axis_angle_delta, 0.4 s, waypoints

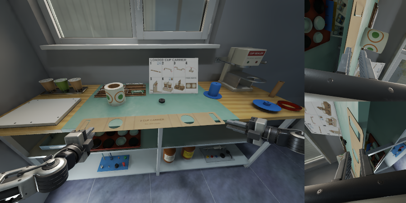R 534 -364 835, 70 65 -30, -23 -20 -95, 19. L 436 313 836, 94 14 -30, 29 5 95, 18. Base. Head 4 32. Camera 129 6 1210, 85 6 -53, 7 -100 0

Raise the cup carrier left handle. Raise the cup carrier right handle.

right position: -0.7 -1.5 -2.8; rotation: 0.65 -0.76 0.09 15.1; gripper: 4.0
left position: -1.0 -0.1 -2.9; rotation: 0.16 -0.99 0.00 14.8; gripper: 4.0
base: 0.0 0.0 0.0
